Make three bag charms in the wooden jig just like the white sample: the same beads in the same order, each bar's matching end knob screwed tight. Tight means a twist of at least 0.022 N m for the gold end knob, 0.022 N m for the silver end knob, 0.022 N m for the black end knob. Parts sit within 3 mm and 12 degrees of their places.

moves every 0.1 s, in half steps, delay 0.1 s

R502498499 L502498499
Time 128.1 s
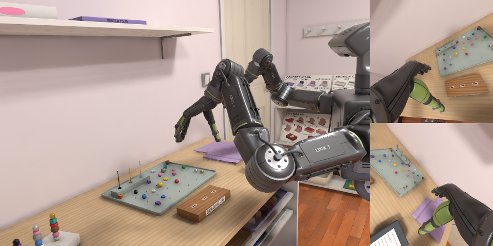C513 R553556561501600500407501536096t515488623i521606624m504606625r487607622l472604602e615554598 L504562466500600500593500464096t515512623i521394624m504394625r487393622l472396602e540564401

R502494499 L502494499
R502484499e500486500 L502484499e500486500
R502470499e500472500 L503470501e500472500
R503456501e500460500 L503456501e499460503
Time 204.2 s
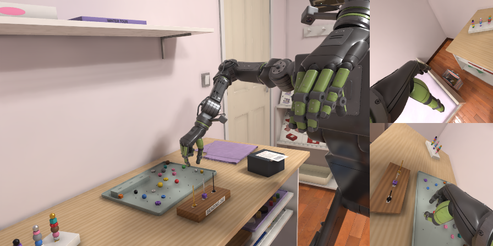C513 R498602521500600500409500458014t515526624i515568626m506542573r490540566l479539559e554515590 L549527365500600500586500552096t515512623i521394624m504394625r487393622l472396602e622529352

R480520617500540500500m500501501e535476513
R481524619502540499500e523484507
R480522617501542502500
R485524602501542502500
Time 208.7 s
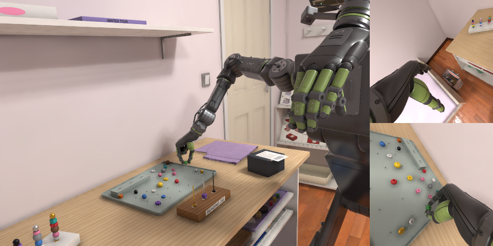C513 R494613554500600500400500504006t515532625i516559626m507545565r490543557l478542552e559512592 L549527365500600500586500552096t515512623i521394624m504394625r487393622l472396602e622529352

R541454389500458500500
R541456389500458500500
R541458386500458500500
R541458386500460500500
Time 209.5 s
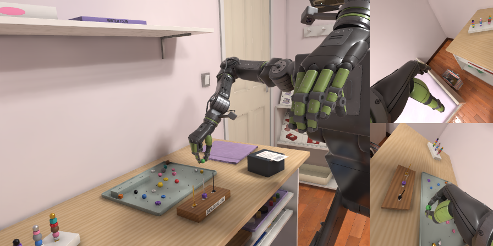C513 R510595506500600500417500445006t515532625i516559626m507545565r490543557l478542552e550521588 L549527365500600500586500552096t515512623i521394624m504394625r487393622l472396602e622529352

R525484432500462500500
R519492448498468501500
R513502468497476499500
R508506483499484498500
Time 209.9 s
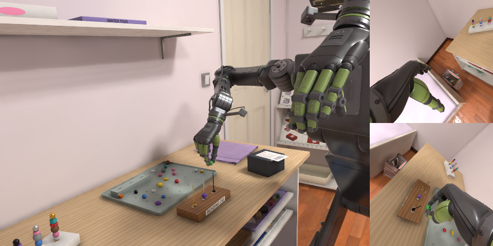C513 R515593493500600500434500425006t515532625i516559626m507545565r490543557l478542552e544527584 L549527364500600500586500552096t515512623i521394624m504394625r487393622l472396602e622529352

R505504492500490500500
R503502498
hold
hold
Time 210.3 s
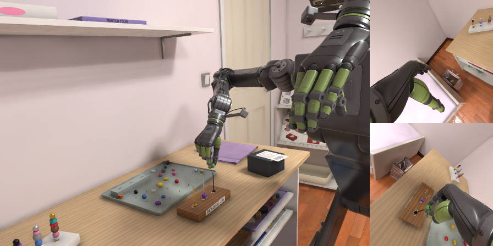C513 R516594491500600500439500421006t515532625i516559626m507545565r490543557l478542552e543528584 L549527365500600500586500552096t515512623i521394624m504394625r487393622l472396602e622529352

Rt502508498
hold
hold
R503502501
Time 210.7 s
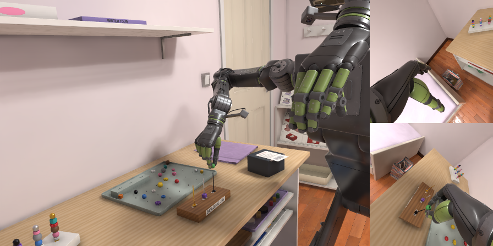C513 R516594491500600500439500421006t516531625i516559626m507545565r490543557l478542552e543528584 L549527364500600500586500552096t515512623i521394624m504394625r487393622l472396602e622529352

R503506501
R503508501
R502508499
R502508499
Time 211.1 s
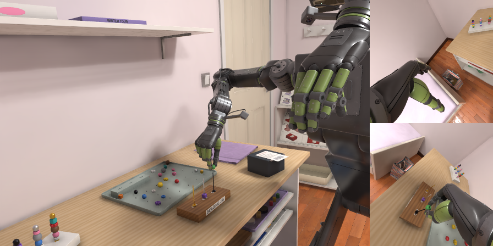C513 R516596491500600500439500421006t516531625i516559626m507545565r490543557l478542552e543529584 L549527364500600500586500552096t515512623i521394624m504394625r487393622l472396602e622529352

R503510501
R503510501
R503508501t499509498
R503508501
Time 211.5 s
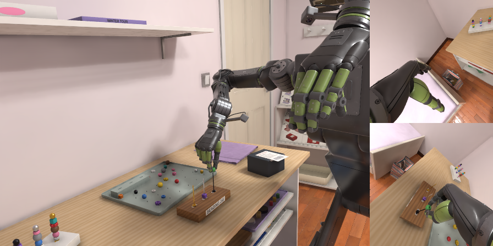C513 R516599491500600500439500421006t516531625i516559626m507545565r490543557l478542552e543530583 L549527364500600500586500552096t515512623i521394624m504394625r487393622l472396602e622529352

R503508501
R502508499
R502508499
R503508501
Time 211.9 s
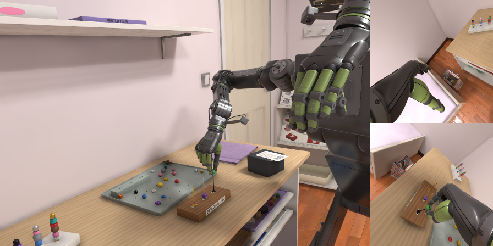C513 R516601491500600500439500421005t515532625i516559626m507545565r490543557l478542552e543531583 L549527364500600500586500552096t515512623i521394624m504394625r487393622l472396602e622529352

R503508501
R502508499
R502510499
R503510501
